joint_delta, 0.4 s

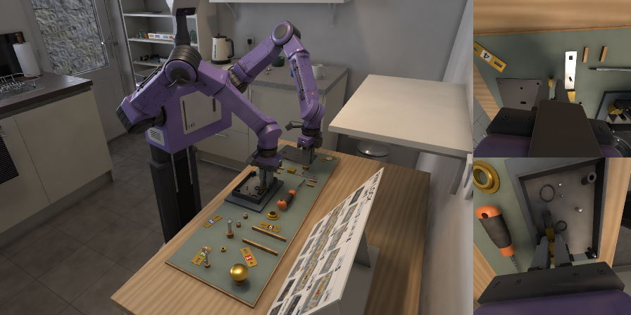R joints 136 -9 38 100 -17 -51 -31, 432 15 41, 0 -1 -100, -98 -21 0, 14. L joints 142 23 18 110 -30 -51 47, 475 225 51, 0 0 -100, -2 -100 0, 15. Torso joints 735. Base. Camera 983 -720 679, -59 63 -50, 74 67 -3

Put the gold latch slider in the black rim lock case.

R498499499500498504499515 B500500500
